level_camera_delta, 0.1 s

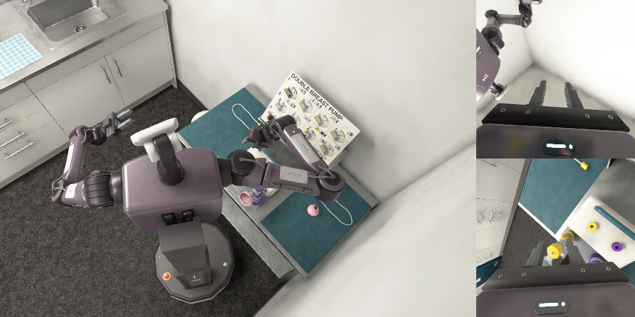R 142 1279 703, -41 89 18, 89 43 -11, 43. L -379 1177 759, 80 -58 17, -21 0 98, 37. Base. Camera 1553, 6 90 44, 100 -7 0

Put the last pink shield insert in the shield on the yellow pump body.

R546515481487524498500 L500500500
